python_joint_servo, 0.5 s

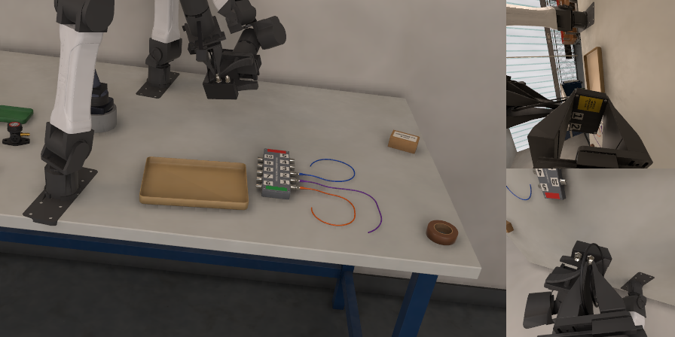R joints 62 10 83 62 92 -52, 283 27 180, 23 36 -90, -87 -33 -36, 8. L joints 20 -1 129 21 27 24, 267 53 126, -9 -91 -39, 21 37 -91, 49. Camera 553 -1230 693, -11 85 -51, 98 19 11
right.servo_j([1.077, 0.179, 1.448, 1.077, 1.609, -0.915])
right.gripper.move(0.008)
left.servo_j([0.357, -0.012, 2.252, 0.370, 0.474, 0.410])
left.gripper.move(0.049)

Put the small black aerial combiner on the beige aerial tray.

right.servo_j([0.963, 0.253, 1.323, 1.122, 1.563, 0.031])
right.gripper.move(0.004)
left.servo_j([0.357, -0.012, 2.252, 0.370, 0.475, 0.409])
left.gripper.move(0.045)
